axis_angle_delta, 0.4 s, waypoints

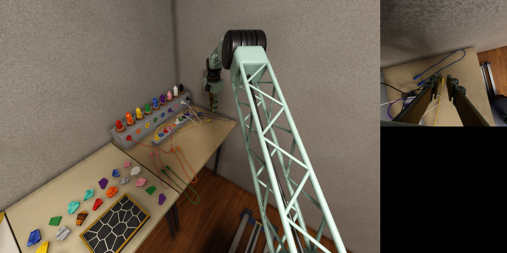R 1071 -6 115, 5 -8 -100, -87 -50 0, 22. Base. Head -2 40. Camera 65 207 774, 77 -3 -64, -4 -100 0

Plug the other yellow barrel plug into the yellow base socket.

position: -1.6 2.9 -5.3; rotation: -0.25 -0.09 0.96 2.4
base: 0.0 0.0 0.0
